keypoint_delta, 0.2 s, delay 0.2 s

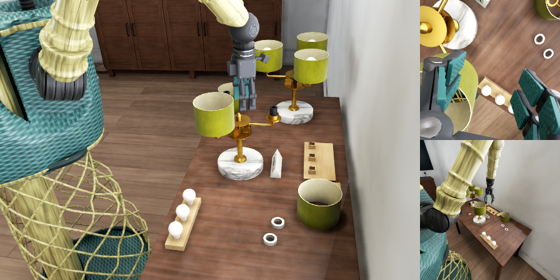R 67 565 1114, -2 100 1, 15 1 -99, 70. Base. Camera 937, -4 53 84, 100 7 0

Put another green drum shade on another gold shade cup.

R569559456508500500498499498 B500500500
